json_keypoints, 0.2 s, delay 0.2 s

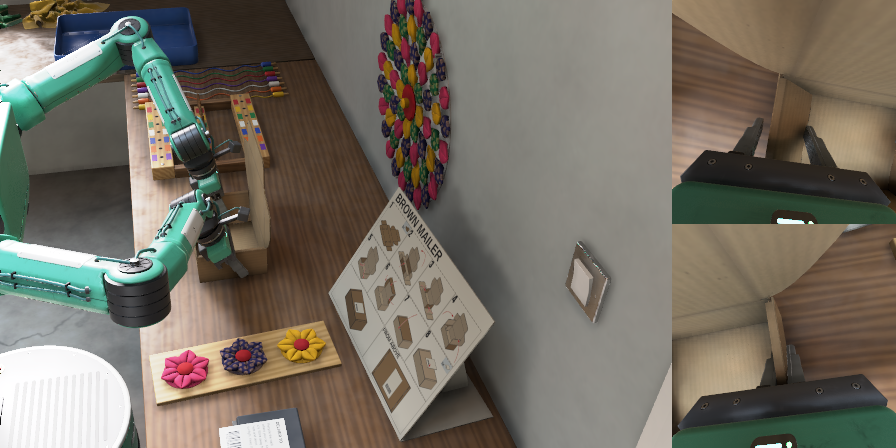R 605 -134 821, 47 1 -88, 1 -100 -1, 9. L 592 82 842, 33 1 -94, 2 -100 0, 60. Base. Camera 478 -1476 1963, 20 77 -60, 97 -23 3
{"right": {"points": [548.3, -134.9, 926.7, 605.0, -119.0, 821.2, 605.4, -148.3, 821.0]}, "left": {"points": [553.2, 81.3, 955.7, 593.2, 42.3, 842.3, 591.6, 122.1, 842.3]}, "base": [0.0, 0.0, 0.000]}

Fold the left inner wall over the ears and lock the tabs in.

{"right": {"points": [546.2, -134.4, 921.7, 605.7, -119.6, 817.7, 605.9, -147.2, 817.5]}, "left": {"points": [540.9, 85.7, 936.7, 601.4, 47.0, 832.7, 599.9, 126.6, 832.7]}, "base": [0.1, -0.1, 0.000]}
